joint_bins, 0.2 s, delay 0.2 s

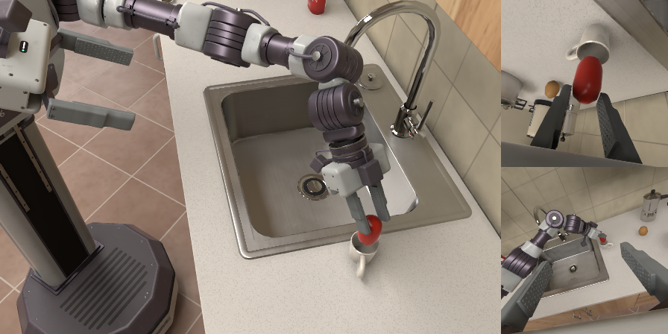R joints 136 45 -87 129 -53 -2 -28, 485 -32 439, 64 63 -44, 68 -73 -7, 104. L joints 80 19 -46 40 -65 -29 66, 805 177 120, 58 -24 -78, 38 92 0, 37. Torso joints 745. Camera 856 -317 808, -35 54 -76, 84 54 0

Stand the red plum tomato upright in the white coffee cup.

128 128 128 128 128 128 128 255 123 128 127 128 134 129 125 85 128
